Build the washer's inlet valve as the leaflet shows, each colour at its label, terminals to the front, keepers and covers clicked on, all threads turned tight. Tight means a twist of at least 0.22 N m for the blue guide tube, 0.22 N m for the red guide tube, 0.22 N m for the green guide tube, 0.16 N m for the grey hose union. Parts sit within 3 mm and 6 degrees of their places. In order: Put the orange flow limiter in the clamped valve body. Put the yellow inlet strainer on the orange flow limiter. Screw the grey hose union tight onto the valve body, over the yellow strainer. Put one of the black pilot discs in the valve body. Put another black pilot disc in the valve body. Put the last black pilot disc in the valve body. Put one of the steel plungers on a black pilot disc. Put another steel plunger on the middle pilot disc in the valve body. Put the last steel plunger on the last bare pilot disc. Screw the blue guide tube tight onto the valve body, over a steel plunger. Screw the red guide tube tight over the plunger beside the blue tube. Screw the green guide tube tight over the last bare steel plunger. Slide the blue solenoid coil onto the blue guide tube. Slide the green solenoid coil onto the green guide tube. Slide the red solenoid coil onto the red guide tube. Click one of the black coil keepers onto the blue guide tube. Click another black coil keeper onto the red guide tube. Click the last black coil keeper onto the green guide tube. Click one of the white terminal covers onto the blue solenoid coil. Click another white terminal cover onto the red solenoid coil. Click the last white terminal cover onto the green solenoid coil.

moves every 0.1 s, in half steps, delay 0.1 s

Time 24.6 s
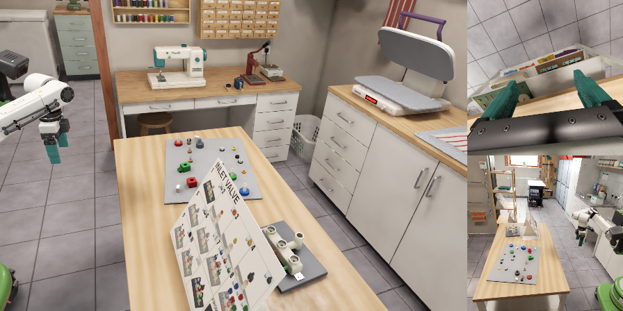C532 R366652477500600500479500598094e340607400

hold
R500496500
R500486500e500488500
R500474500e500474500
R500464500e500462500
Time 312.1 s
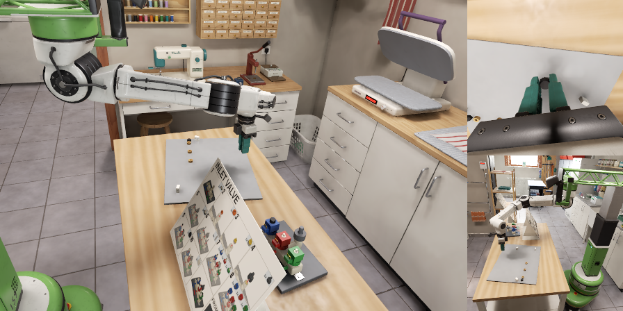C532 R523668527501600500545500411017e500582452

R527492390
R526492393e489494404
R526494393
R525492391
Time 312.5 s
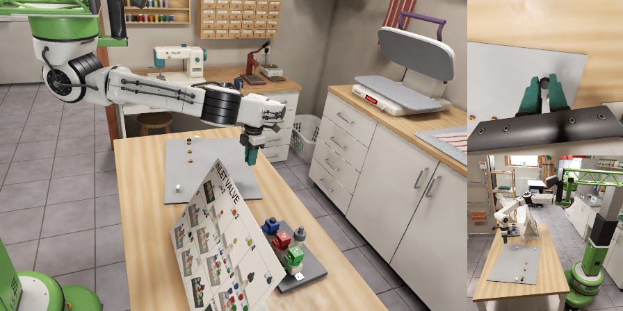C532 R529667503501600500545500411017e499579431

R527492390
R528492391
R526492393
R526492393
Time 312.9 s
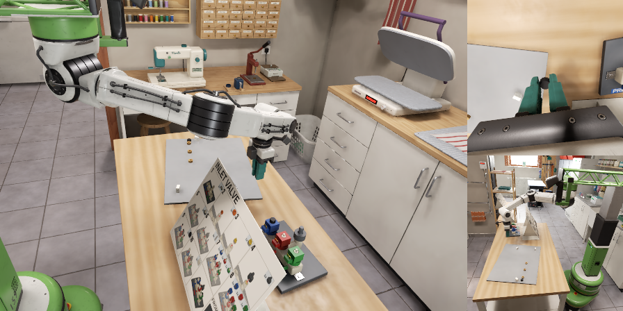C532 R535665479500600500545500411017e494578413

R526492393
R528492391
R528492391
R526492393
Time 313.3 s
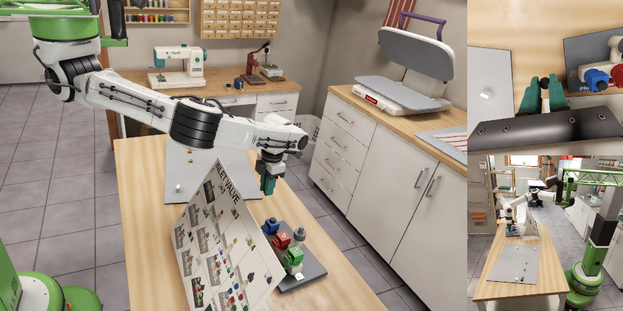C532 R541664456500600500545500411017e488576399

R526490393
R526492393
R525498397
R523504407
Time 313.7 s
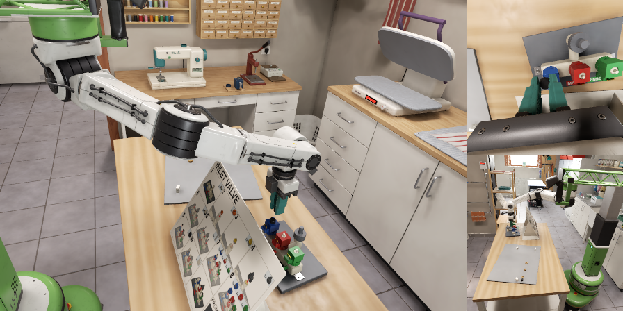C532 R547662432500600500545500411017e481576390

R516512433
R508518464
R504514486
hold
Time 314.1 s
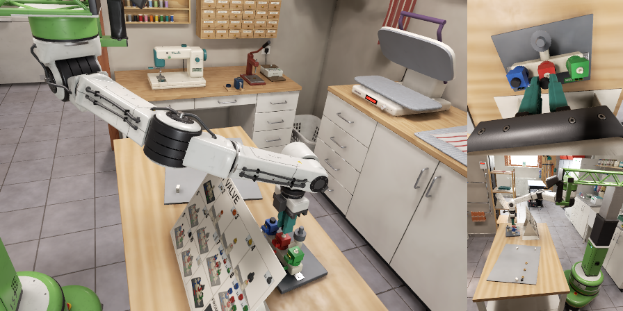C532 R550664418500600500545500411017e479579387

hold
hold
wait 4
R498506501
R498514501
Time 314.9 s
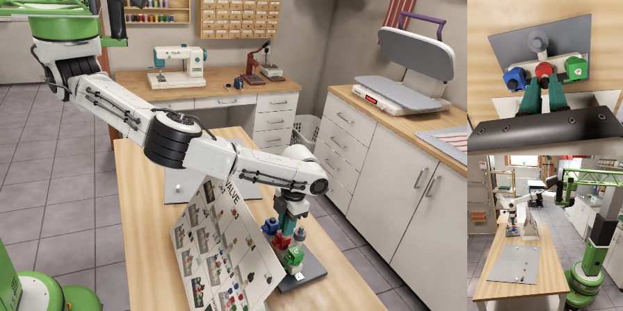C532 R551665417500600500545500411017e479579387

R498518501
R500516500
R500510500
hold
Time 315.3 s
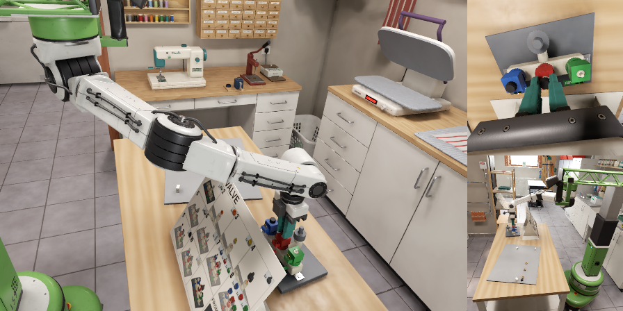C532 R551668417500600500545500411017e479581388

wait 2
R500504500
R500508500
R500512500
R500516500
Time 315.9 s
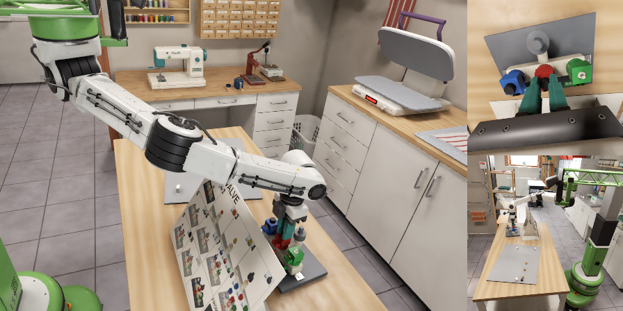C532 R551669417500600500545500411017e479582388

R500518500
R498514501
R498504501
R498496501
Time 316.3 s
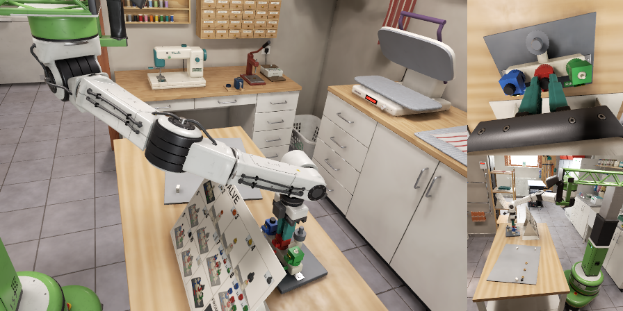C532 R551669417500600500545500411017e479582388

R498494501
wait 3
R500498500500500500513
hold
hold
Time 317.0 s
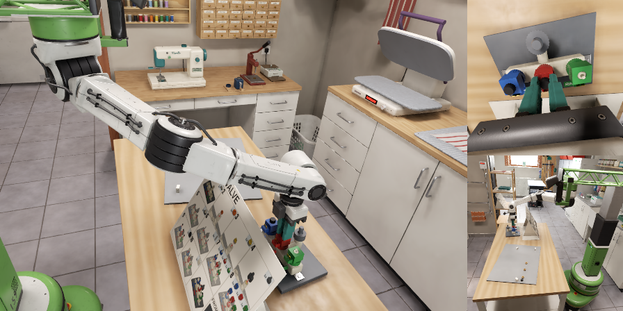C532 R551669417500600500545500411017e479582388

hold
hold
hold
hold
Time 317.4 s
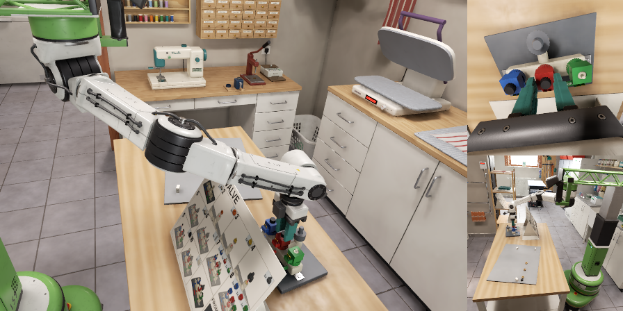C532 R551669417500600500545500411030e479582388

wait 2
R498486504
R495472510500498500506
R481464533500494500500
R464468563501490502500
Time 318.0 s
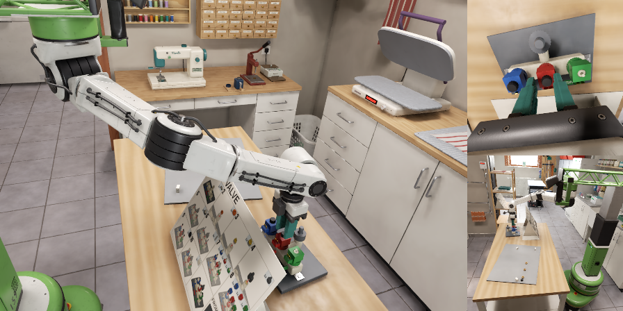C532 R550666418501600500546499411030e479580387

R456480583501488502500
R449496591500486500500
R446502594500486500500
R448504593500486500500
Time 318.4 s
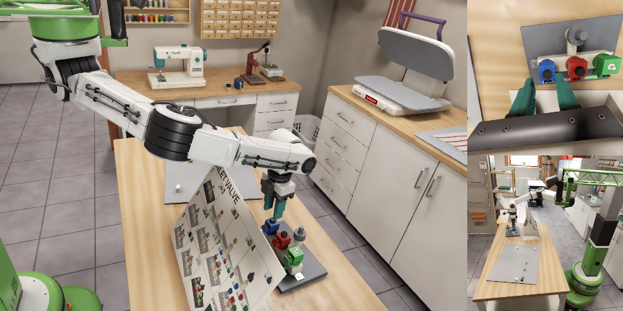C532 R541662434500600500553500415036e479575387

R448504593501486502500
R446504594501486502500
R448504595500484500500
R449506594500484500500e529510546
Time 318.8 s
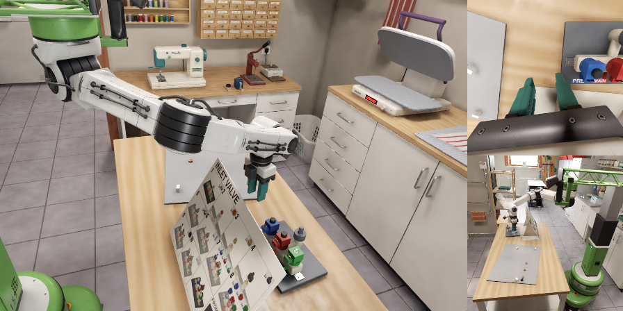C532 R531663452500600500561500421036e484573393

R448504593500486500500
R448504593500486500500
R446504594500486500500
R446504594500486503500
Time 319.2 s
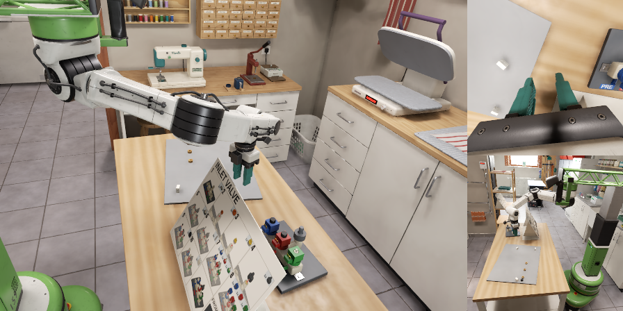C532 R519664475501600500570499429036e490574404

R448504593501486502500
R449504594500486500500
R448504595500484500500
R448504595500484500500
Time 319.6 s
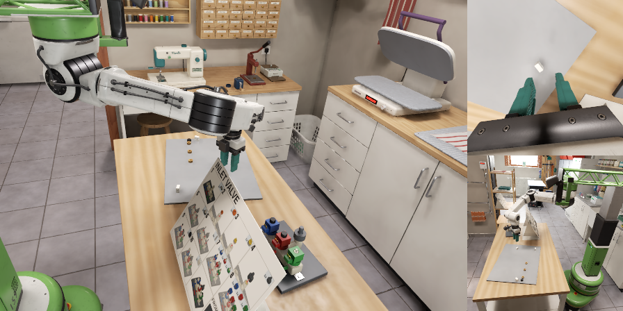C532 R507665495500600500578500437036e496576419

R448504593500486500500
R448504593500486500500
R448504593500486500500
R448504593502486499500
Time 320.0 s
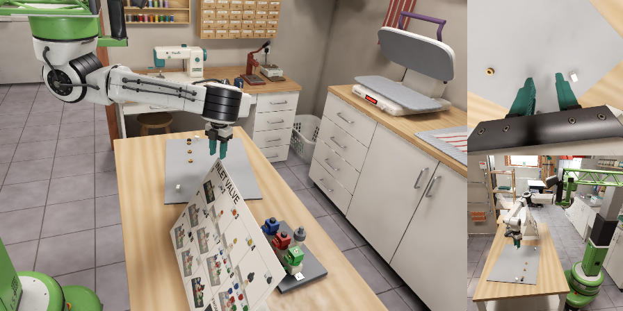C532 R496666516500600499584500446036e500579439

R448504593503486500500
R448504593501486502500
R448502595500484500500
R448502595500484500500
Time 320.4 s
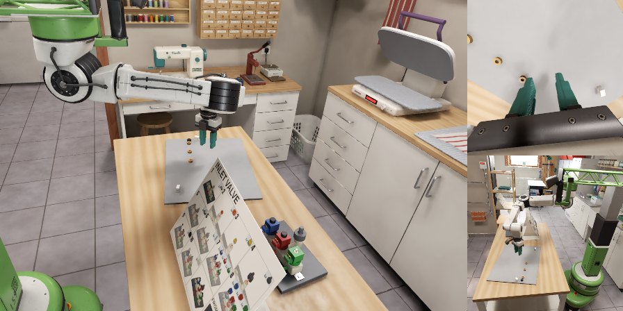C532 R484668536500600500590500455036e499582459

R448504593500486500500
R448506593502486499500
R448506593502486499500
R449508591502486499500
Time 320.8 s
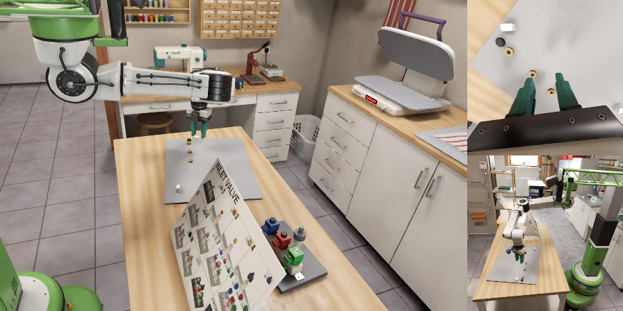C532 R473669557500600499594500466036e493584481

R451516587500486500500
R456524578501488502500
R472528550503492500500
R487526522502496499500
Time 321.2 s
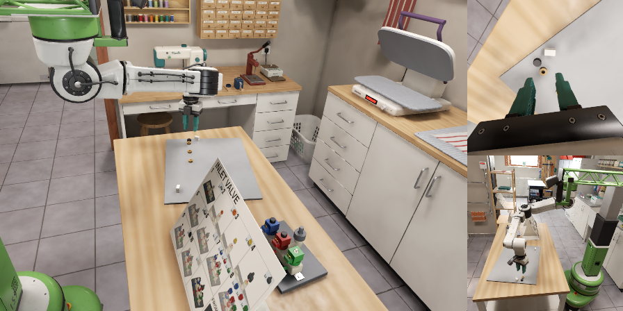C532 R462672575500600499597500476036e482588500

R498516507
hold
hold
hold
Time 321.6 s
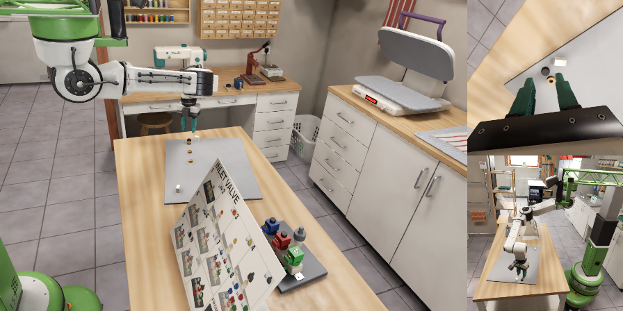C532 R461676579500600500597500477036e479590503

hold
R500500500500492500489
R500500500500482500500
R498502501500468500500
R498502501500454500500
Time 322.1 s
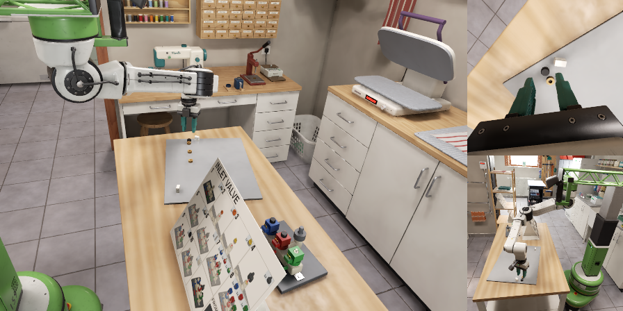C532 R461676579500600500599500484036e479590503

R498504501500446500500
R498508501500444500500
R498520501500452500500
R498532501500464500500
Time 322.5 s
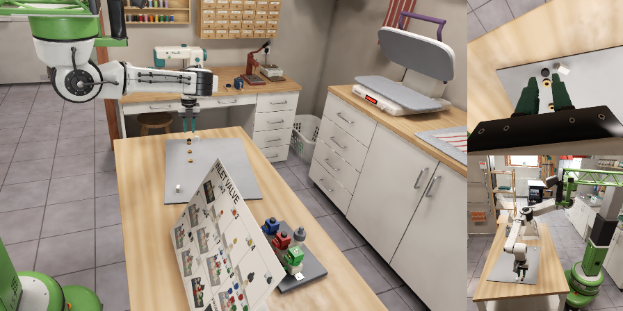C532 R461677579500600500598500521025e478591503

R500540500500480500500
R499540498
R499534498
R500524500500500500475
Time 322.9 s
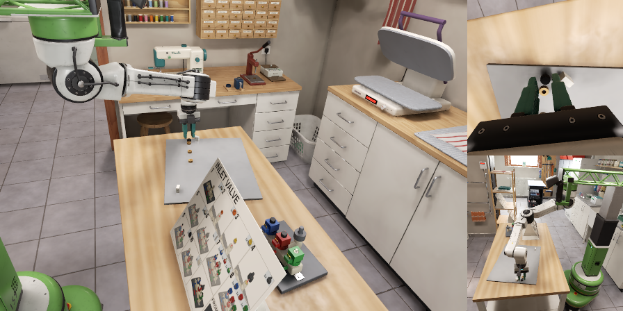C532 R460685579500600499592500538025e476596504

R500514500
R500504500
hold
hold
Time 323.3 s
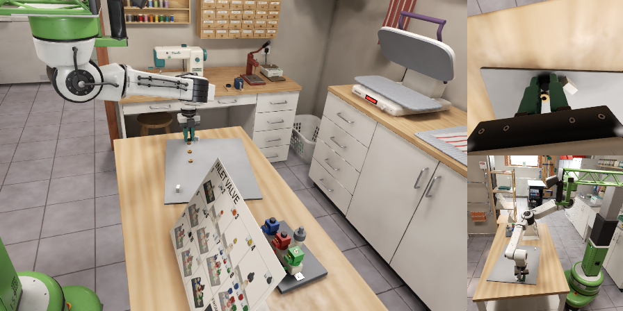C532 R460689579500600499592500538018e475598505

hold
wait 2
R500484500
R500466500
R503440495501502502500
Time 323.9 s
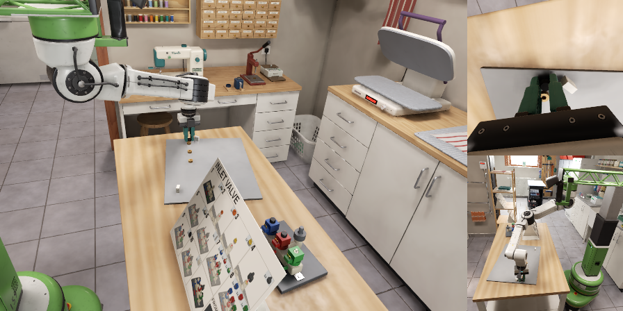C532 R461688579500600500592500538018e475597505

R507422483500504500500
R523426456500510500500
R538446430500518500500
R549470413498522501500
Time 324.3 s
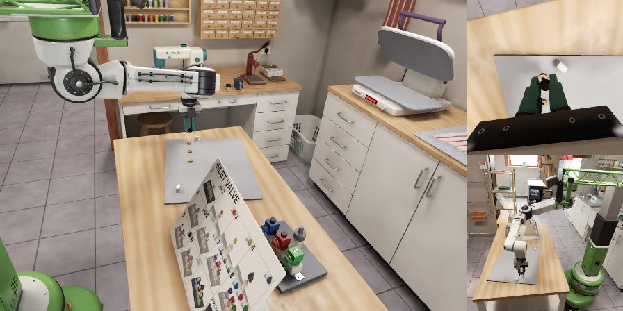C532 R463673575500600500594499535018e482588499

R551486406498522501500e549492407
R552494405498522501500
R552494405498524501500
R552496405498524501500
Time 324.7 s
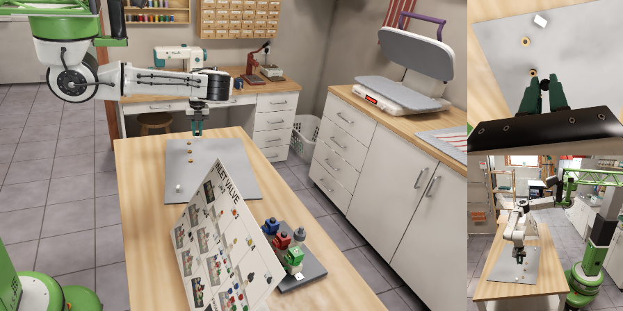C532 R474669555500600501598500519018e493584479

R552496405500522500500
R552494405499522498500
R551494406497524500500
R552494407498524501500
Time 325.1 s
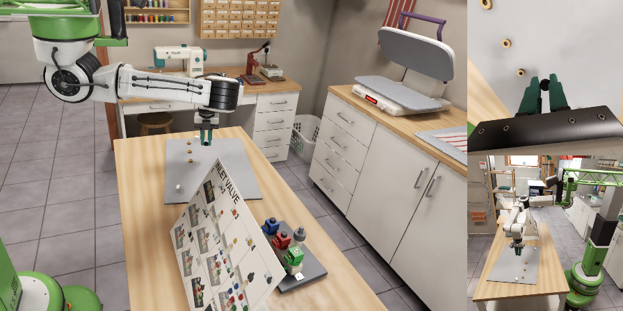C532 R484668537500600501600500503018e499581458

R554494406500522500500
R552496405500522500500
R551496406500522500500
R551494406500524500500
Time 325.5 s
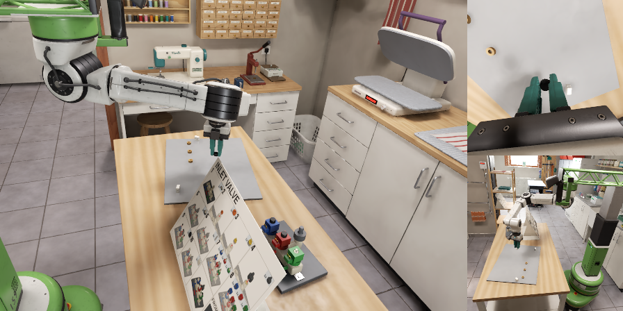C532 R497667514500600500599500484018e500579437

R551494406500524500500
R554494406498522501500
R554494406498522501500
R552494405499522498500
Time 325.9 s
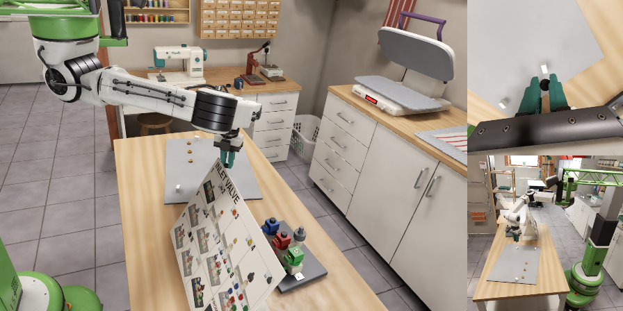C532 R508665493500600500594500467018e496576418

R551496406499522498500
R551496406500524500500
R551494406500524500500
R552494405500524500500
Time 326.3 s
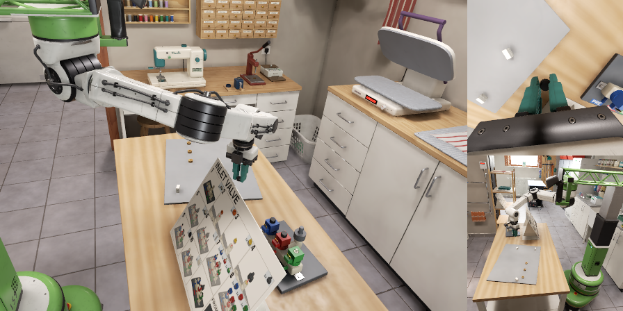C532 R520665473500600500587500451018e490574403

R552494407500522500500
R552494407500522500500
R554494406499522498500
R552496405499522498500
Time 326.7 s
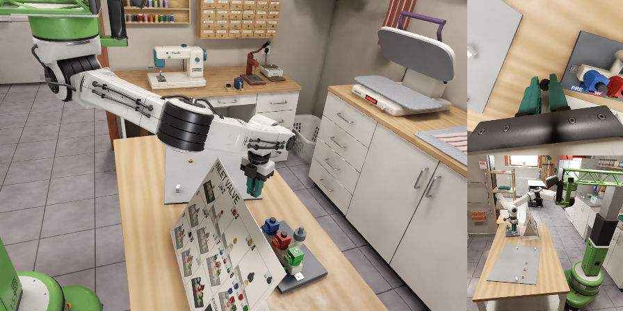C532 R531663452500600500577500437018e483574393

R551496406500524500500
R551494406500524500500
R551494406499522498500
R552494407499522498500
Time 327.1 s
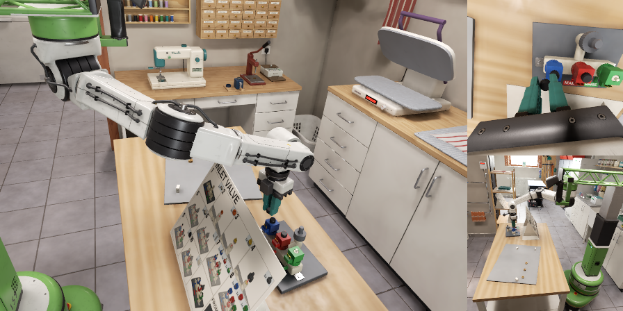C532 R543662432500600500565500424018e479575387

R552496407499522498500
R551500412500522500500
R544506420500520500500
R531514444499514498500
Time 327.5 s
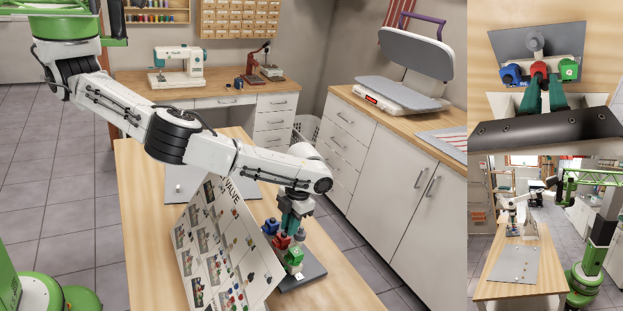C532 R554662412500600500551500414018e479578388

R516518470
R506514489499502498500
hold
hold
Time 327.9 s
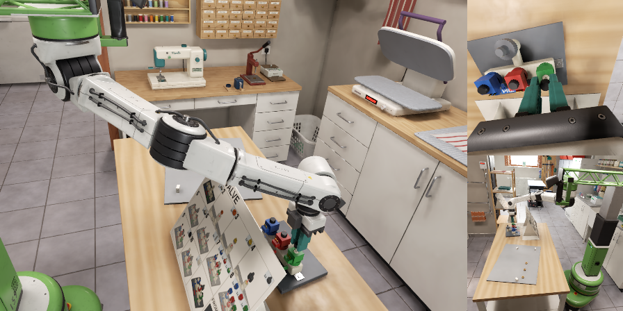C532 R558665403500600500545500411018e481582390

hold
R498506501
R498514501
R500518500
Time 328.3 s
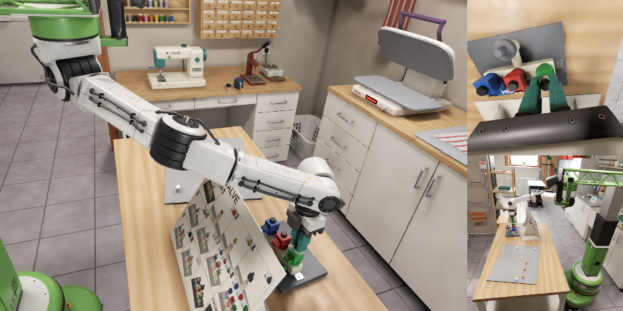C532 R558665403500600500545500411018e481582390

R500516500
R500510500
hold
hold
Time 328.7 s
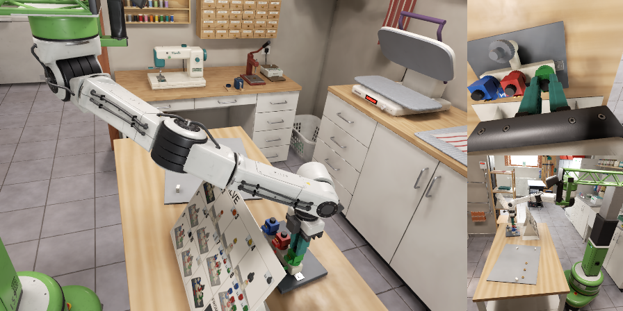C532 R558669403500600500545500411018e481584391

R498504501
R500508500
R500512500
R500516500
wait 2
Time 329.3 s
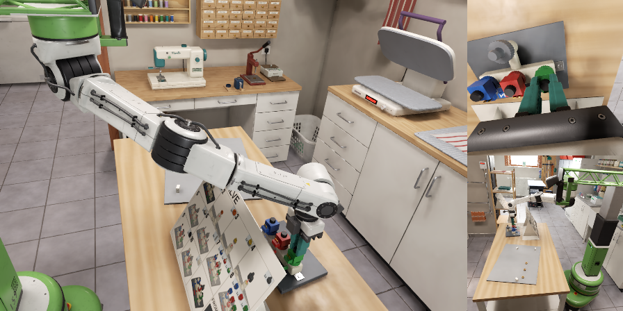C532 R558669403500600500545500411018e481584391

R498504501
R498494501
R498492501
hold
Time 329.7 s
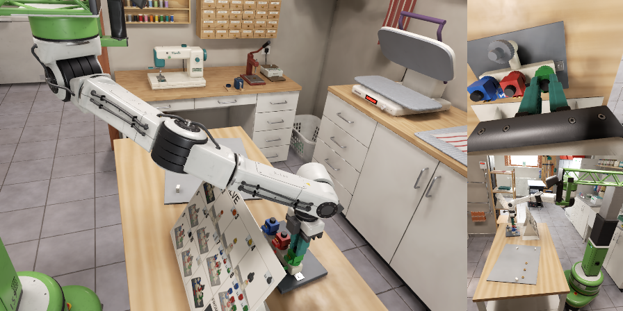C532 R558669403500600500545499411018e481584391

hold
R500494500
R500496500501500502512
hold
hold
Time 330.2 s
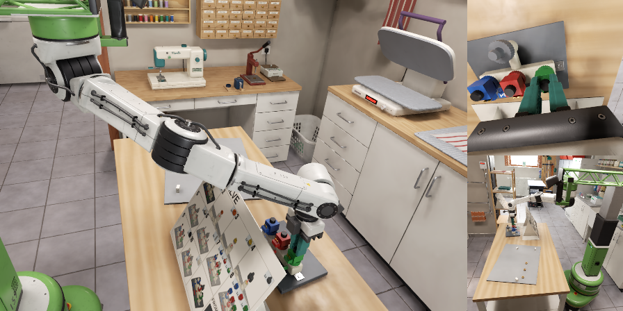C532 R558669403500600500545500411018e481584391

hold
hold
hold
hold
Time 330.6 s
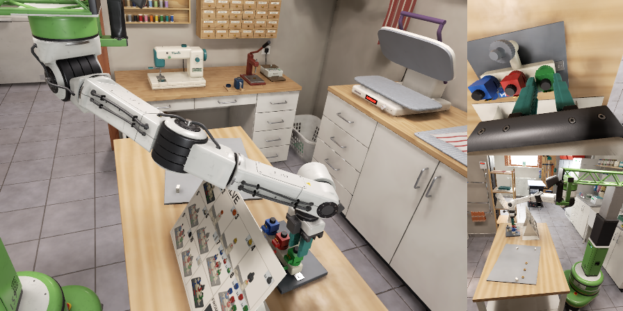C532 R559669403500600500545500411030e481584391

hold
R498486504
R494472511500502500506
R479466537500510500500
R461472565500516500500
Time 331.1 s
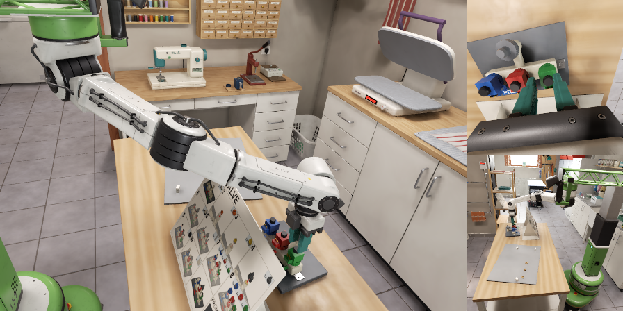C532 R558666404500600500545500411030e481582390

R450486583500518500500
R446500591500520500500
R445506595500522500500e499496498
R445508595500522500500e505494506
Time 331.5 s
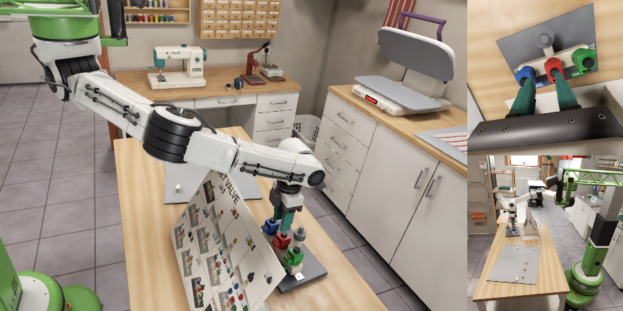C532 R547663424500600500531499405036e479576387

R445508595501522502500e513492515
R445508595501522502500e517494520
R445508595501522502500e519498526
R445508595500522500500e523502533
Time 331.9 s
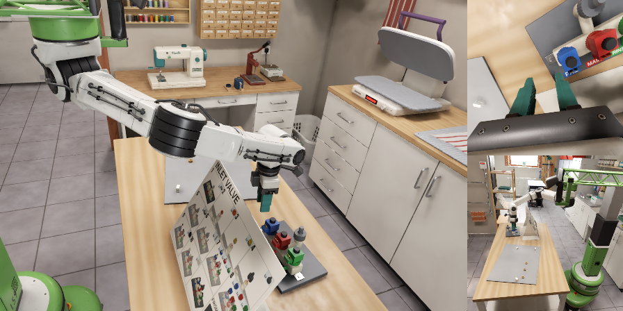C532 R535665444500600500514500401036e481574389

R446506594500522500500e527500537
R445510595501522502500
R445508595501522502500
R446504594500522500500
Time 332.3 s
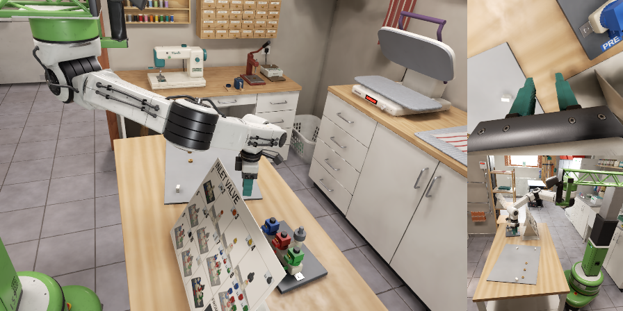C532 R524667462500600500500500400036e486575397

R445510592500522500500
R445512592500522500500
R447520588500522500500
R454528579500518500500
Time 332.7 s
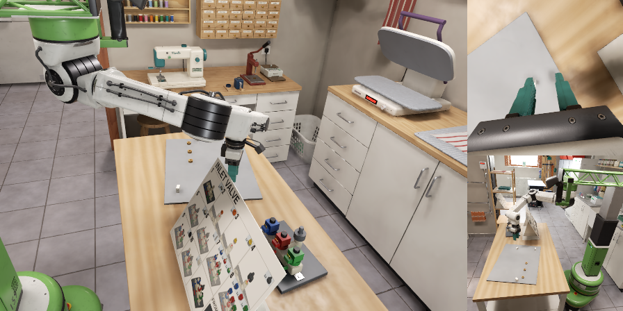C532 R511669485500600500481500402036e493576410

R471530552500512500500
R485528526500506500500
R494516508
hold
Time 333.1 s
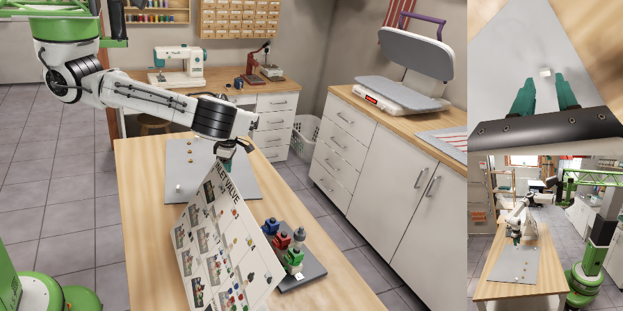C532 R506675495500600499474500404036e496581421

hold
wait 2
R500510500
R500522500
R500532500
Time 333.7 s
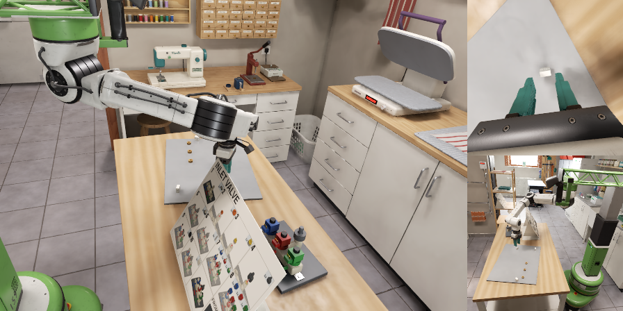C532 R505676495500600500474500404036e496582421

R500536500
R500532500
R500522500
R500512500
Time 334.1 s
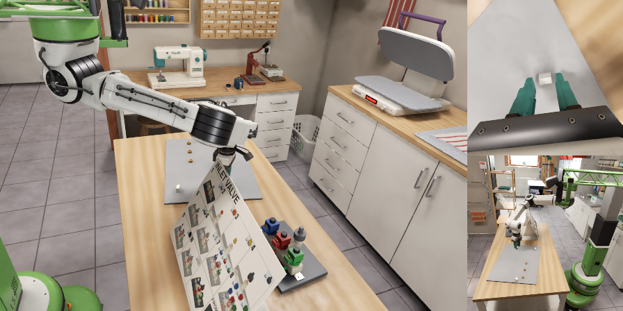C532 R505683495500600500474500404036e496587422

hold
hold
R499498498500502500464
hold
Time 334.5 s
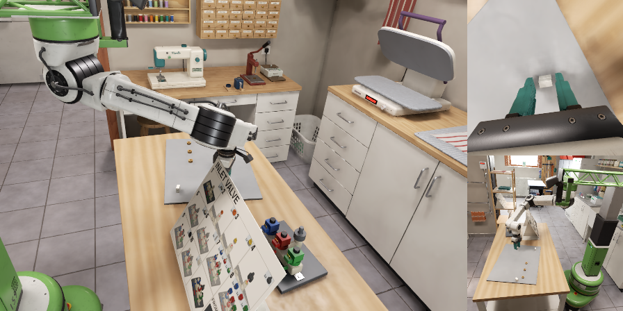C532 R506685495500600500474500404036e496588423

hold
hold
hold
hold
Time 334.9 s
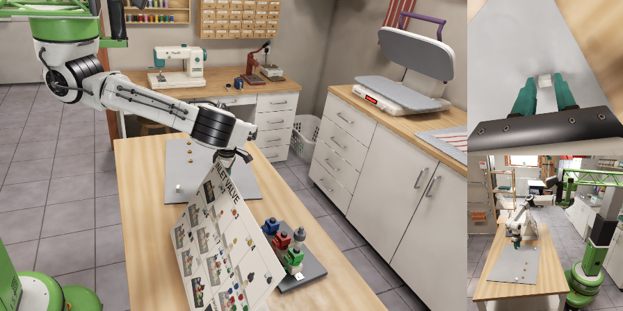C532 R505685495500600500473500404028e496588423

hold
hold
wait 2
R500486500
R500468500
